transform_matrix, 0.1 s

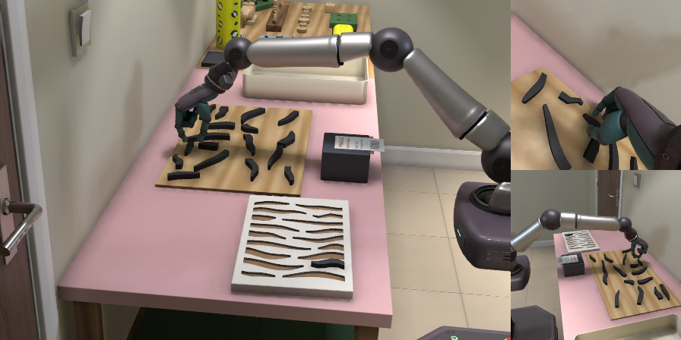R 787 -110 55, -1 0 -100, 99 12 -1, 10, tips 15 28 124, 15 65 126, 7 43 74, -10 40 66, -22 39 59. Base. Camera 428 1575 774, 11 -90 -42, -99 -13 2
matrix: -0.124 0.992 -0.006 0.787 0.992 0.124 0.003 -0.110 0.004 -0.006 -1.000 0.055; gripper: 0.010; thumb: 0.015 0.028 0.124; index: 0.015 0.065 0.126; middle: 0.007 0.043 0.074; ring: -0.010 0.040 0.066; little: -0.022 0.039 0.059
base: 0.000 0.000 0.000

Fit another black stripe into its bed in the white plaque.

matrix: -0.111 0.994 0.000 0.800 0.994 0.111 0.001 -0.128 0.001 0.000 -1.000 0.046; gripper: 0.011; thumb: 0.015 0.028 0.125; index: 0.015 0.064 0.126; ring: -0.010 0.040 0.065; little: -0.021 0.039 0.059
